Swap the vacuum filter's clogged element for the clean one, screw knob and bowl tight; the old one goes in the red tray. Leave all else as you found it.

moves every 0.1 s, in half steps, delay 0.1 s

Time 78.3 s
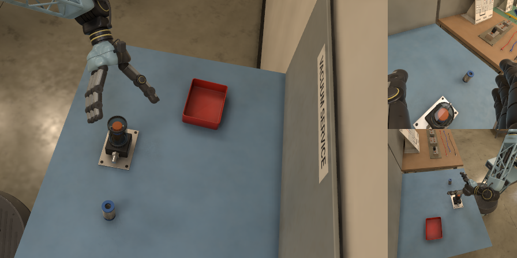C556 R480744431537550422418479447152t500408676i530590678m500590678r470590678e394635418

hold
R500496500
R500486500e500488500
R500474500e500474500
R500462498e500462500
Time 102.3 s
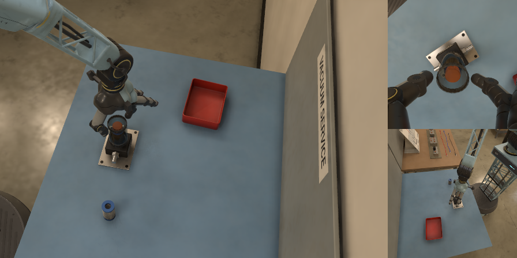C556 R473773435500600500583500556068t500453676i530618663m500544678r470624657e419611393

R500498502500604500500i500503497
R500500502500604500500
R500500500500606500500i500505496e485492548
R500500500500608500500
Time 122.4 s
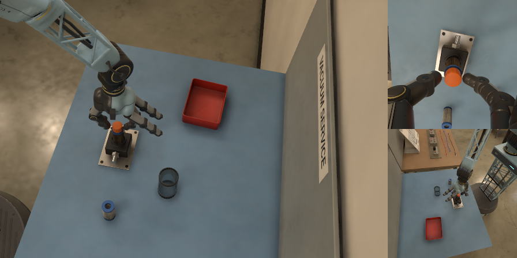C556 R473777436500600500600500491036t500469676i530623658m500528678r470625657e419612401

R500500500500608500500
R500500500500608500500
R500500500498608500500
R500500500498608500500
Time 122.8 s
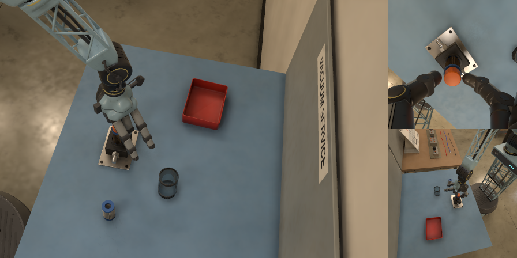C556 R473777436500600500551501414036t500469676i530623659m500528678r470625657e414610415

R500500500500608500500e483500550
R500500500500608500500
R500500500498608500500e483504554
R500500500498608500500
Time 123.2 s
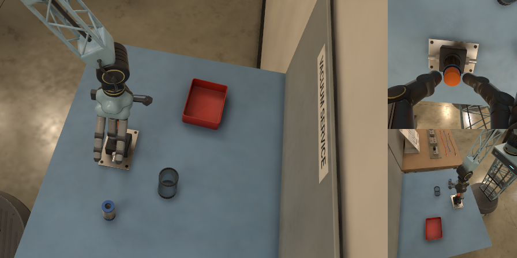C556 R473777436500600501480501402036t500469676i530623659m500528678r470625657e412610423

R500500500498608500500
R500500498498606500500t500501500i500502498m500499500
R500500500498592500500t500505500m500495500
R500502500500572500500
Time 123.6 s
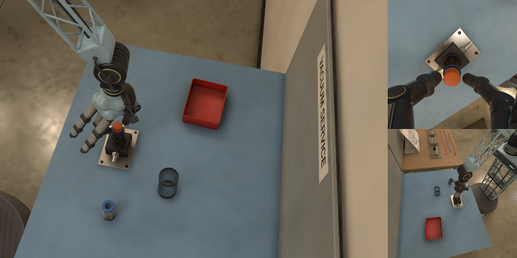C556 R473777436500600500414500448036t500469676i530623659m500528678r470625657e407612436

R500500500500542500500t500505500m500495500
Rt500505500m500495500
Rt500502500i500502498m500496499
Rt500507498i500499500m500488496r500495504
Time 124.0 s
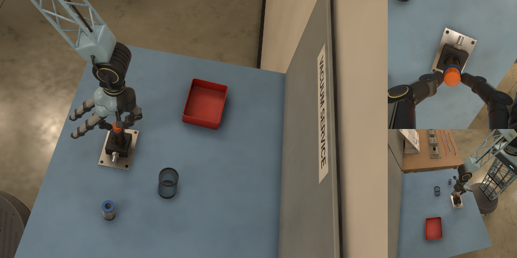C556 R473777436500600500402500482027t500474676i530622659m500524679r470625657e406614441

R500500498500496500500t500512495i500496504m500481492r500493506
R500500500500470500500t500514494i500493506m500479491r500493506
R500500500500438500500t500515495i500493505m500478492r500492506
R500498500500414500500i500493505r500492506
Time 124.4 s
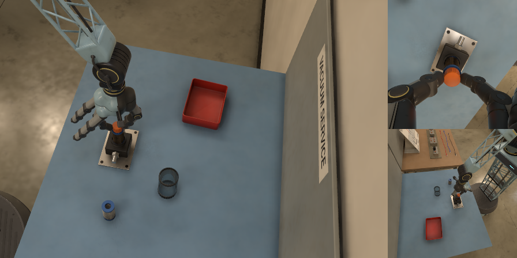C556 R473777436500600500406500466024t500475675i530616665m500522677r470618663e407613438

R500498500500400500500i500493505r500492506
R500498500500394500500i500493505r500492505
R498498498502392500500r500492505
R498498500502390500500i500498501r500492505
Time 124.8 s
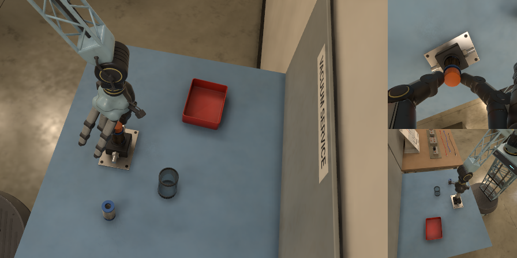C556 R473777436500600499456499410024t500475675i530608671m500522678r470608670e410611428

R500498500502390500500i500501499r500492505
R498498500500390500500
R498498500500386500500e520498438
R498498500502386500500
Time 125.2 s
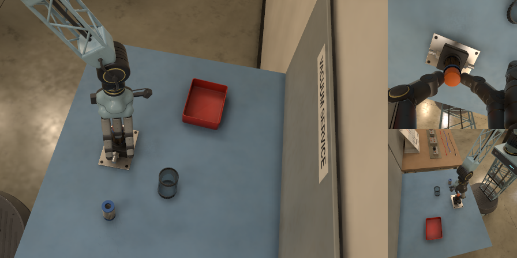C556 R473777436500600499538499408024t500475675i530603673m500522678r470600675e414610416

R500498498502388500500
R498498500500390500500
R498498500500392502500
R500498500500392502500
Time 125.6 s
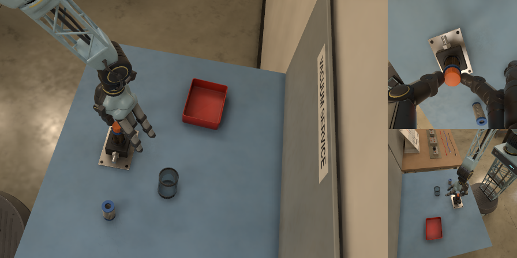C556 R473777436501600499591499459024t500476676i530603673m500523678r470599675e417610407

R500498500502394502500
R498498500502394500500e518514436
R498498500500394500500
R498498500500396500500
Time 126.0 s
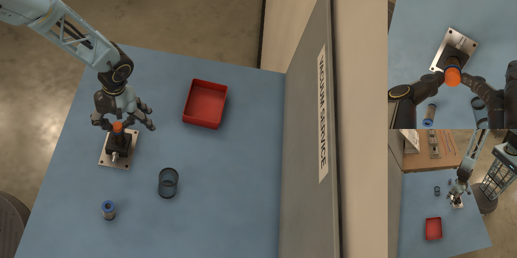C556 R473777436501600500588500548024t500476676i530603673m500523678r470599675e421613393

R498498500500398502500
R498498498500400502500e517522440
R498498498500402500500
R498498500500402500500
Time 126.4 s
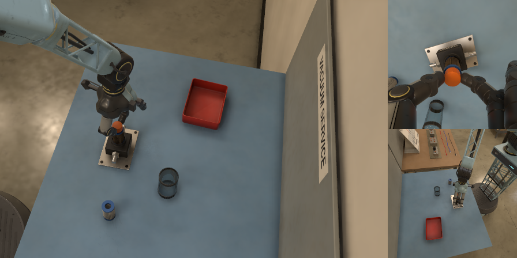C556 R473777436500600500528500596024t500476676i530603673m500523678r470599675e425618381

R498498500500404500500
R498498498500406500500e513528448
R498498498500408500500
R498498500500410500500
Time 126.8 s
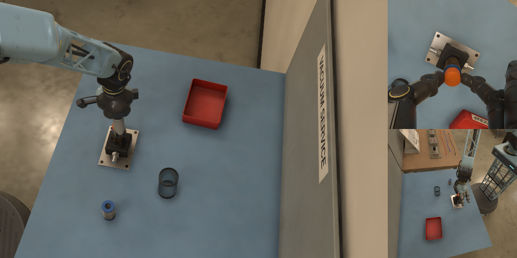C556 R473777436500600500457500590024t500475676i530603673m500522678r470599675e428624370

R498498500498412500500
R498498498498412500500e511530460
R498498498500410500500
R498498498500412500500
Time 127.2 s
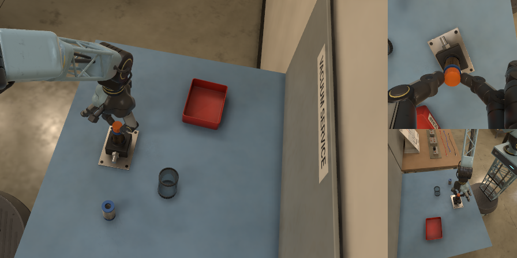C556 R473777436500600500409500542024t500475676i530603673m500522678r470599675e430630361

R498498498500412500500
R498498498500414500500e507530464
R500498498500416500500t500512496m500481493
R500498498500420500500t500505498i500502499m500492497
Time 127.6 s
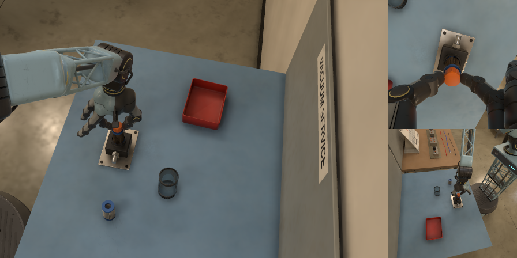C556 R473777436500600500403500477024t500475676i530603673m500522678r470599675e432637354

R498498498500430498500t500499500i500501500m500501500
R498498498500456498500e502514482
R500498498500484500500
R500500500t500500499i500499501m500501500
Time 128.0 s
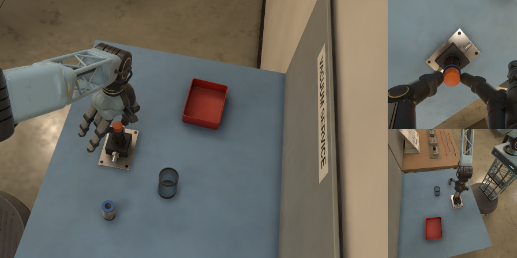C556 R473776435500600500421500439028t500473676i530603673m500524678r470599675e433640351

Rt500499500i500501499m500503500r500503498
Rt500495500i500507496m500507500r500508495
R500500500500500500500t500495500i500513491m500505500r500515491
Ri500516488r500516489
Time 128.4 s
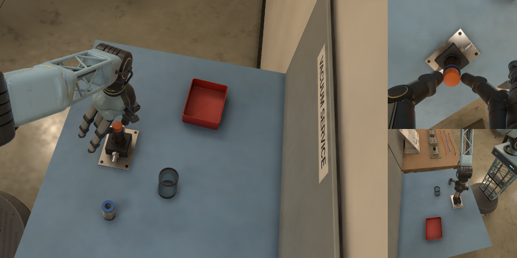C556 R473776435500600500421500438035t500470676i530607671m500528679r470604672e433640350

R500500500500512500500t500499500i500513489r500514490
R500498500500544500500t500501500i500509492r500510492
R498498500500570500500i500506495r500508493
R498500502500580500500e493472526
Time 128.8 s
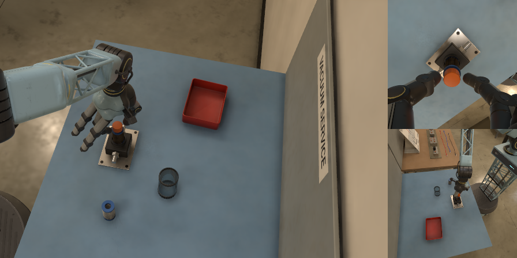C556 R473776435500600500410500457038t500468676i530622659m500529679r470621661e432637354

R500500502500584500500
R502500498500586500500
R500498500500586500500e491472532
R498498500500588500500
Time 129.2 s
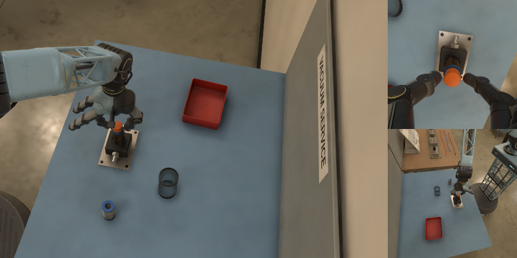C556 R473777435500600500401500512037t500469676i530624657m500529679r470624657e431632359

R500500500500588500500i500501500r500501500
R500500500500588500500
R500500502500588500500
R500498500500588500500e489478534
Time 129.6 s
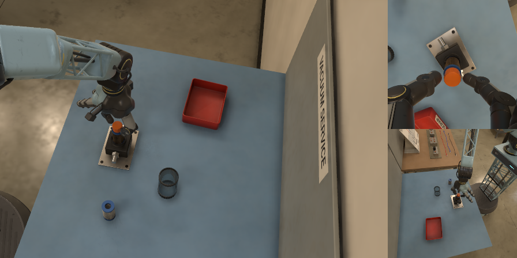C556 R473777435500600500430500572037t500469676i530625656m500529679r470625657e428625367

R500498500502590502500
R500500500502592500500
R500500500500594500500
R498500500500596500500
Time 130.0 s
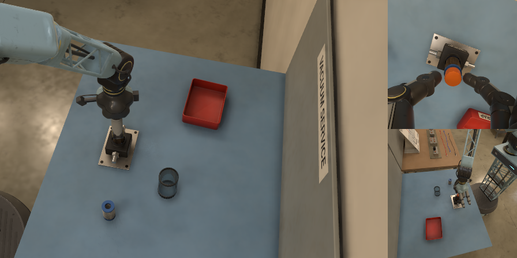C556 R473777435500600500502500600037t500469676i530624658m500529679r470625657e425619379

R498500498500598502500
R500498498500598502500
R500498502500600500500e487482550
R500500502500602500500
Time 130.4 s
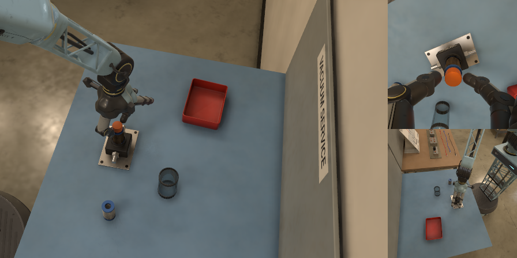C556 R473777435499600500563500578037t500469676i530624658m500529679r470625657e423615387

R500500498500604500500
R500500500498604500500
R498498502498604500500
R500500502500606500500e485492550
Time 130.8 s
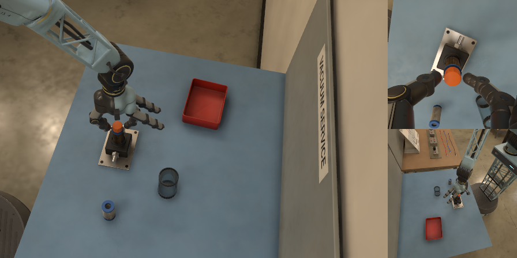C556 R473776436500600500600500500037t500469676i530624658m500529679r470625657e418611402

R500500498500608500500
R500500498500608500500
R500500502500610500500
R500500502498612500500
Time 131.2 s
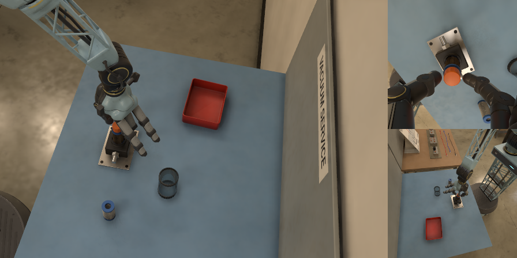C556 R473777436500600500567501426037t500469676i530624658m500529679r470625657e415610413

R500500500498612500500e483498554
R500498500500614500500
R500500498500612500500
R500500500498610500500
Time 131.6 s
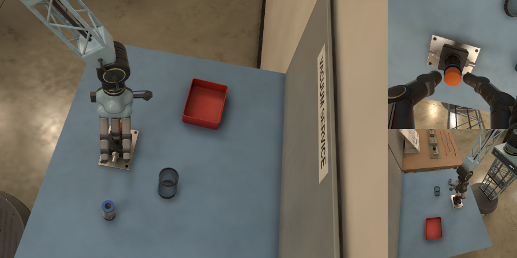C556 R473776436500600501486501401037t500469676i530624658m500529679r470625657e411610424

R500500502498608500500
R500500500498608500500
R498502498498600500500t500504500m500496500
R500502500500584500500t500506500m500494500e487510538
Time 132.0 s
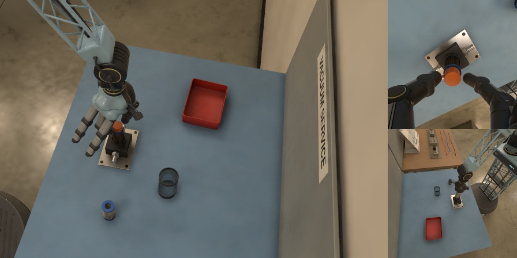C556 R473776436500600500417500444037t500469676i530624658m500529679r470625657e407612437

R500500500500558500500m500494500
R500498498500526500500t500506500m500494500
Rt500502499m500497499
Rt500506498i500499501m500490496r500496503
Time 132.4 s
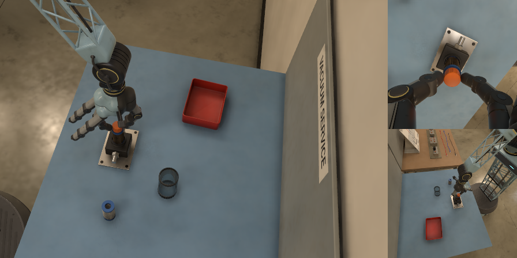C556 R473776436500600500403500477027t500473676i530624658m500524679r470625657e406613440

Rt500512495i500495504m500482492r500493506
R500500500498484500500t500514494i500491507m500479491r500493506
R500500500500454500500t500514495i500492507r500492506
R500498500500424500500t500514495i500492506m500479492r500492506
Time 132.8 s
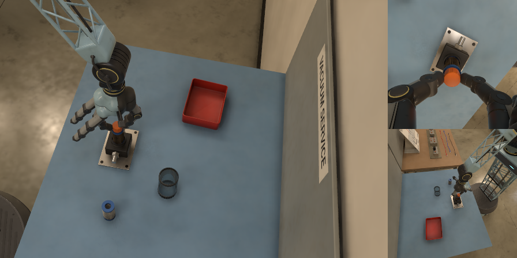C556 R473777436500600500406500467024t500475675i530617663m500522677r470618662e406613439

R500498500500402500500i500492505r500492506
R498498500500392500500i500492505r500492505e519488440
R498498500502390500500i500492505r500492505
R500498500502390500500i500492505r500492505
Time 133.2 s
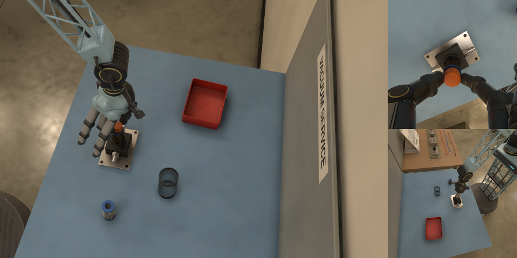C556 R473777436500600499453500412024t500475675i530608670m500522677r470608670e410611427

R500498500500390500500i500492504r500492504
R498496500500390500500
R498496500500390500500i500496502r500496502
R498498500502390500500i500495502r500495502
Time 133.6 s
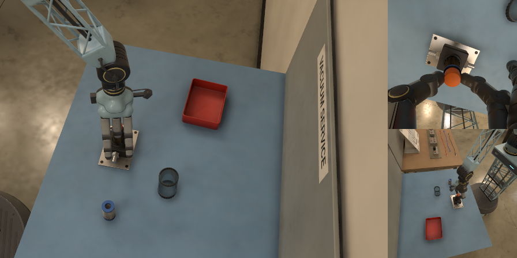C556 R473777436500600499535499406024t500475675i530599674m500522678r470599674e414610417

R498498500502392500500e520502436
R500498500500392502500
R498496500500390502500
R498496500500390500500
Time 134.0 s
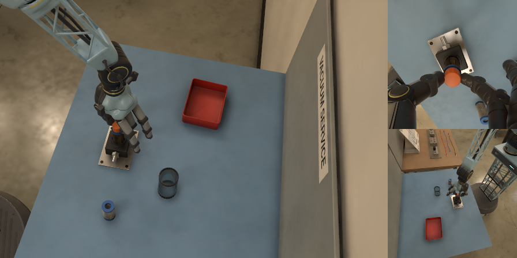C556 R473777436500600500589500454024t500475675i530595676m500522678r470595676e417610407

R498498498502392500500e518510438
R498498498502394500500
R500496500500398500500
R500496500500400500500
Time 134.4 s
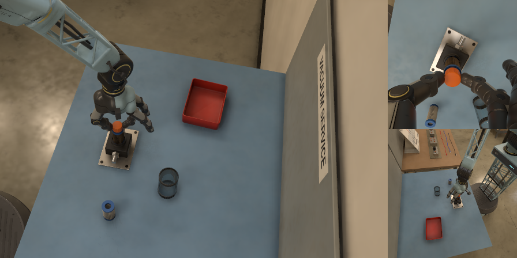C556 R473777436500600500590500544024t500475675i530594676m500522678r470595676e421613393

R500498500500400502500e518520438
R500498498500400500500
R498496498500400500500
R498496500500402500500
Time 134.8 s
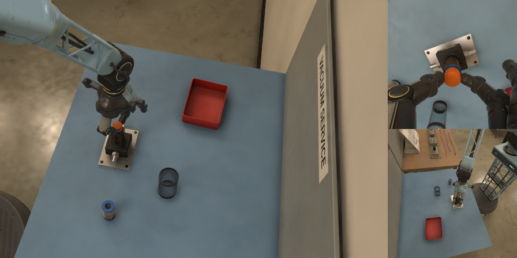C556 R473777436500600500534500594024t500475675i530594676m500522678r470595676e425617381

R500498500500404500500e515526446
R498496498500404500500
R500496498500406500500
R500498500500408500500
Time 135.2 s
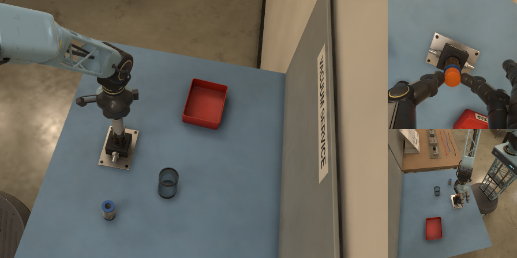C556 R473777436500600500461500592024t500475675i530594676m500522678r470595676e428623370

R500496500500410500500e509528454
R498496498500412500500
R498496498500412500500
R500496500500414500500e509528464
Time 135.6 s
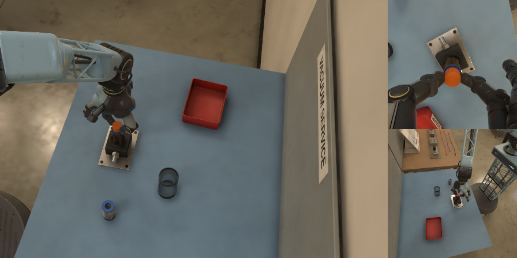C556 R473777436500600500416500554024t500475675i530594676m500523678r470595676e429628363

R500496498500414498500
R500496498500414498500e507528468
R498496500500416500500
R500496498500418500500t500510497m500484494
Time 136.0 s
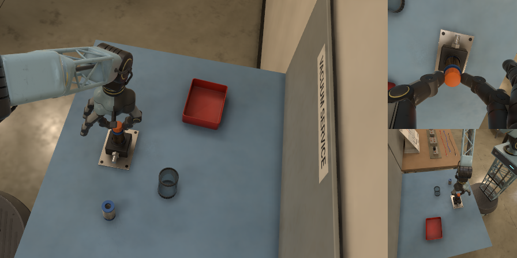C556 R473777436500600500402500482024t500475675i530594676m500522678r470595676e432636354

R500496498500422498500t500503499m500495499e505524474
R498496500500436498500t500499500m500501500
R500498498500464500500
Rm500501500
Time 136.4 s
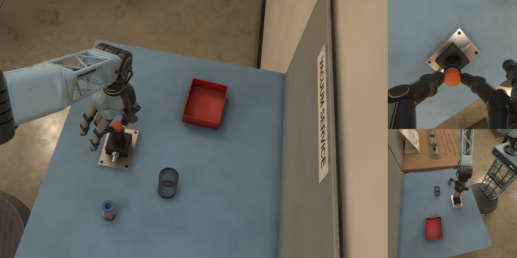C556 R473776435500600500424500435027t500473676i530594676m500524678r470595676e433641350

Rt500500499m500501500
Rt500497500m500503500
Rt500496499m500504499
Rm500503500
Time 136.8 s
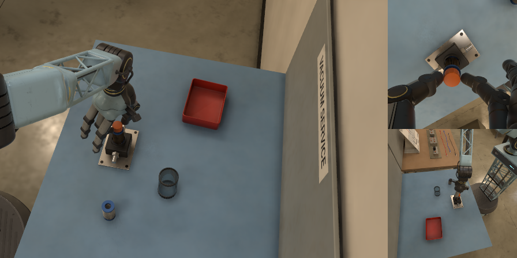C556 R473776435500600500425500434031t500472676i530594676m500526678r470595676e433641350

R498500500500506500500t500498500i500511494m500502500r500511494
R500500500500532500500i500517491r500517491
R500500502500562500500i500517491m500501500r500517490e496480518
R498498502500580500500i500515490r500515490
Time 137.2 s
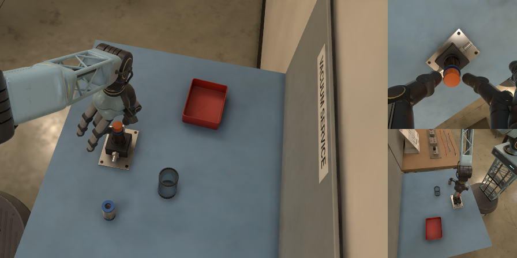C556 R473776436500600500411500454036t500469675i530609669m500528678r470609668e432638352

R500500500500584500500i500514490r500513490e493472526
R500498500500586500500i500511491
R500500500500588500500r500507495
R500500500500588500500i500502498r500504497e491472532
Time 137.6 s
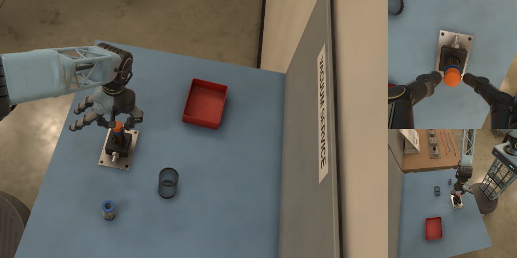C556 R473776436500600500402500519037t500469675i530621660m500529678r470623658e431631359

R500500500500588500500i500505496
R500498500500588502500
R500498500500588502500i500503497
R498500500500590500500e489474538
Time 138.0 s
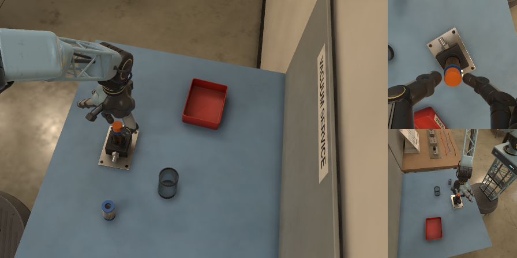C556 R473776436500600500435500576037t500469675i530625657m500529678r470624657e428625367

R500500500500590500500
R500498500500592500500
R500498500500594500500
R498500500500596500500
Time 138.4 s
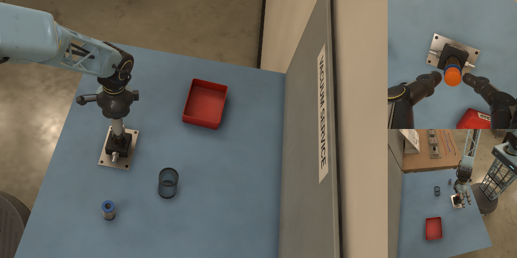C556 R473776436500600500501500600037t500469675i530625657m500529678r470624657e426619377

R500500500500598500500e487478546
R500500500500598500500
R500498500500598500500
R498498500500600500500
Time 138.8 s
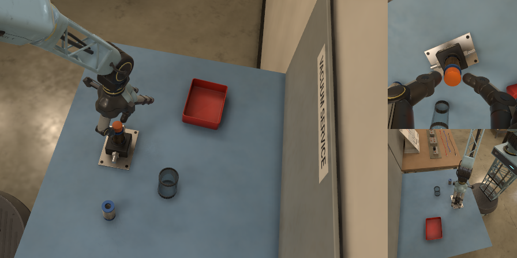C556 R473776435500600500570500572037t500469675i530625657m500529678r470624657e422615388

R500500500500602500500
R498500500500602500500
R500500500500604500500e487488548
R500498500500606500500
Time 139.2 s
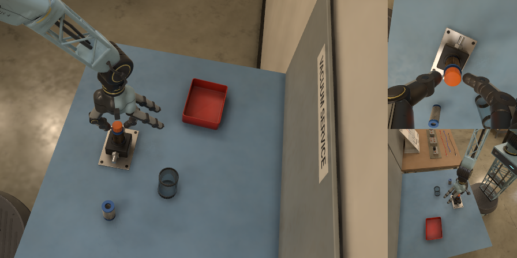C556 R473776436500600500600500501037t500469675i530625657m500529678r470624657e419611399

R500500500500608500500
R500500502500608500500
R500500502500608500500
R500500500500610500500
